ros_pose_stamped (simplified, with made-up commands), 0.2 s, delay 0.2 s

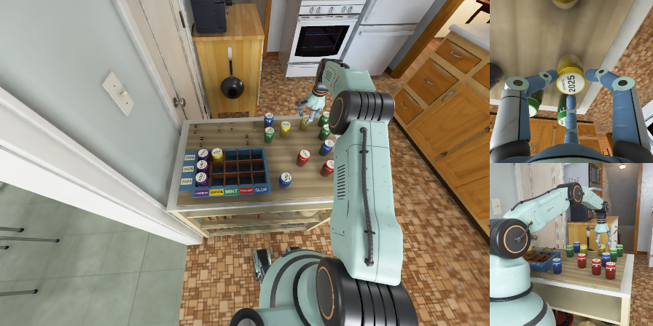R 666 -165 93, 6 -2 -100, 96 -26 7, 50, tips 0 -32 146, 29 16 147, -29 16 146. Base. Head -4 58. Camera 42 205 684, 53 -4 -85, -7 -100 0
pose: {position: {x: 0.6661, y: -0.1651, z: 0.0927}, orientation: {x: 0.794, y: 0.607, z: 0.020, w: 0.027}}
gripper: {position: 0.0498}
thumb: {thumb_x: 0.0000, thumb_y: -0.0323, thumb_z: 0.1464}
index: {index_x: 0.0290, index_y: 0.0164, index_z: 0.1466}
middle: {middle_x: -0.0288, middle_y: 0.0164, middle_z: 0.1462}
base: {forward: 0.0000, left: 0.0000, turn_left: 0.000}
head: {pan: -0.071, tilt: 1.012}

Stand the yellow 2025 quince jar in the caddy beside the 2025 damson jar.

pose: {position: {x: 0.6664, y: -0.1653, z: 0.0856}, orientation: {x: 0.794, y: 0.607, z: 0.021, w: 0.028}}
gripper: {position: 0.0425}
thumb: {thumb_x: 0.0000, thumb_y: -0.0321, thumb_z: 0.1465}
index: {index_x: 0.0259, index_y: 0.0149, index_z: 0.1467}
middle: {middle_x: -0.0237, middle_y: 0.0139, middle_z: 0.1461}
head: {pan: -0.073, tilt: 1.010}
